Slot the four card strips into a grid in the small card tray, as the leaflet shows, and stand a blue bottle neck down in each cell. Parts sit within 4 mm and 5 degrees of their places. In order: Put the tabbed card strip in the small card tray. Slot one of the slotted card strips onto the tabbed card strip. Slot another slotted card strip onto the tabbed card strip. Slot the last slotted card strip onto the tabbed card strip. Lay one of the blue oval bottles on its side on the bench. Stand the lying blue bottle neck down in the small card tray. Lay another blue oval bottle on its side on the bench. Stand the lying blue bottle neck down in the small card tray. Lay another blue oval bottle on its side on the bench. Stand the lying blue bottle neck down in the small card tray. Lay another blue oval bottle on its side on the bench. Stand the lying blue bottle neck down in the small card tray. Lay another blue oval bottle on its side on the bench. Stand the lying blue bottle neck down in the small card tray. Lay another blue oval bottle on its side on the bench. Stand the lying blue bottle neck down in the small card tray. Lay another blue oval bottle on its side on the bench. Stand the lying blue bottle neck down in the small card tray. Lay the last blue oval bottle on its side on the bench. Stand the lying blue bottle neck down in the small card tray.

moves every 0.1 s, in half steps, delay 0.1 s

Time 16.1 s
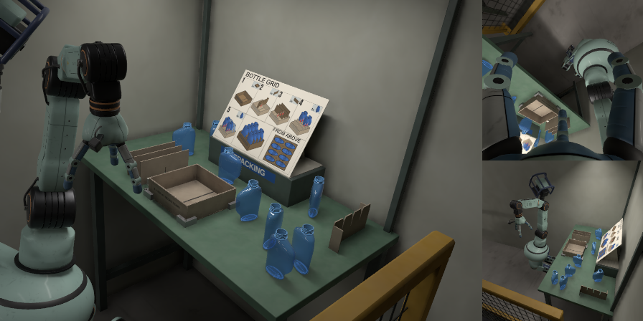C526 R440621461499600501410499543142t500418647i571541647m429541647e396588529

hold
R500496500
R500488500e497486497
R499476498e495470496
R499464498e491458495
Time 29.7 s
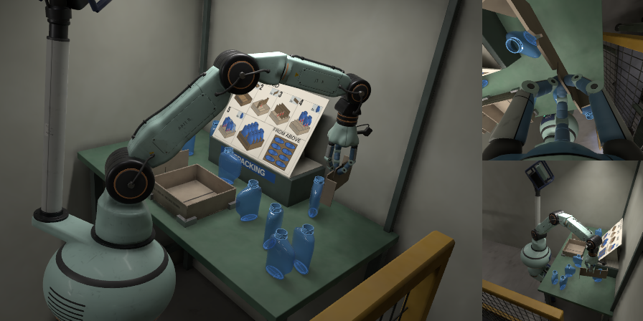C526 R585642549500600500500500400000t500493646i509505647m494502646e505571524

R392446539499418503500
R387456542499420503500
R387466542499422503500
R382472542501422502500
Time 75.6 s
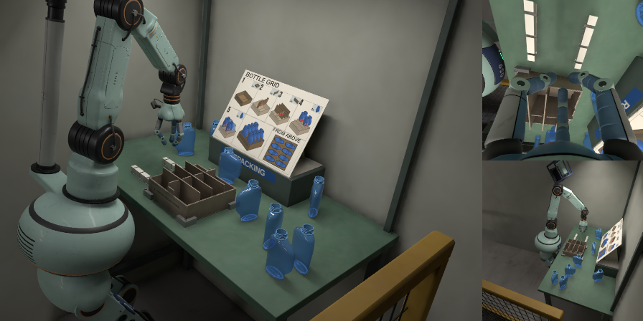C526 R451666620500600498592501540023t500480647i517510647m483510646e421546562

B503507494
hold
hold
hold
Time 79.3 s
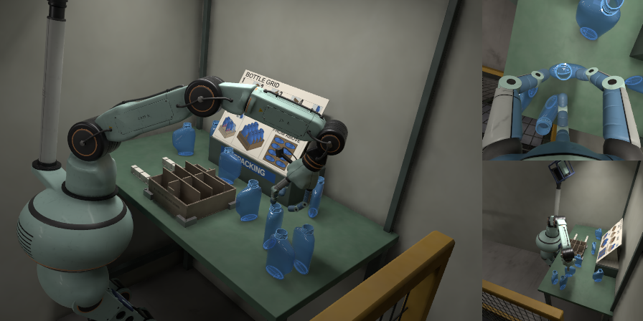C526 R547662525463591521582521553048t500468647i528516647m472516646e487592535

R489540512
R489534509t500506500i496497500m504497500
R492524506
R494512503t500506500i496498500m504498500
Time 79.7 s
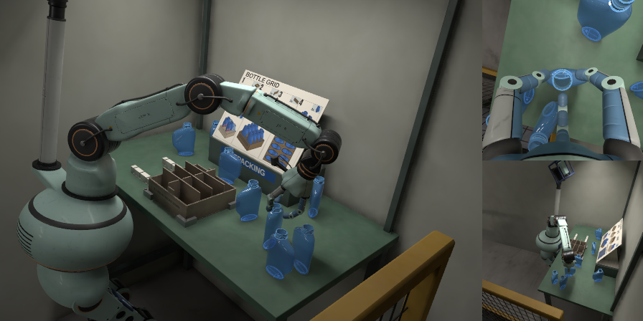C526 R545670527463590521581521554043t500471647i526515647m474515646e487591536

Rt500506500i496498500m504498500
R500502500t500506500i496498500m504498500
Rt500506500i496498500m504498500
Rt500501500i495498500m500499500
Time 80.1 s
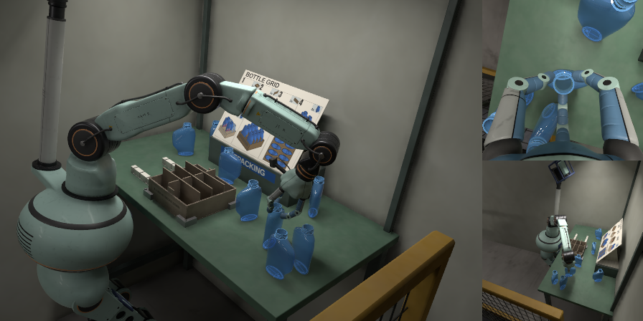C526 R544671527463590521581521554033t500478647i522513647m478513647e487590536

Rt500504498i496498498m504498498
Rt500507496i492495496m508495496
Rt500509496i491494496m510494496
Rt500506497i493495497m508496497
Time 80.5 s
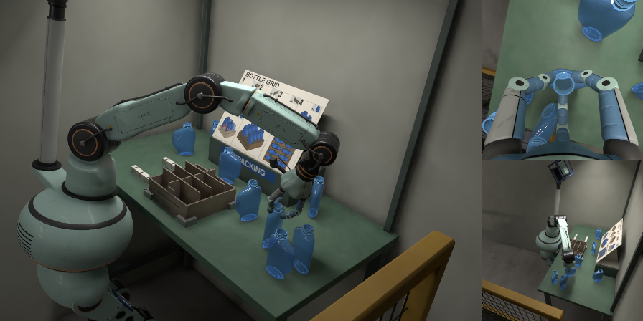C526 R544671527463590520581521554030t500479646i520512646m479512646e487590536

R500496500t500506498m507496498
R500476500497502500500
R503454500493508502500m505497498
R504452504476524505500
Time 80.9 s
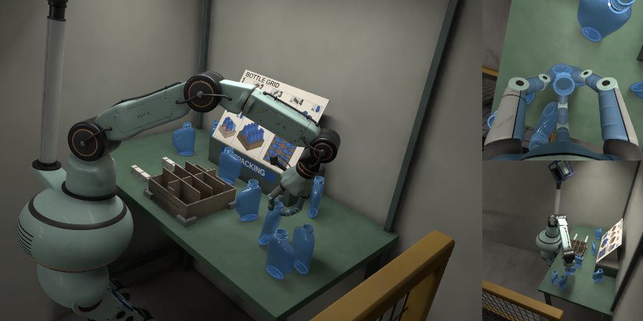C526 R544668527463591520582522553028t500480646i520512646m481511646e486590537

R507466507459542508500
R499488507451554511500
R490508502448560511500t500507497i492493496m506496497
R482520499445560509500t500508497i491492495m508496497
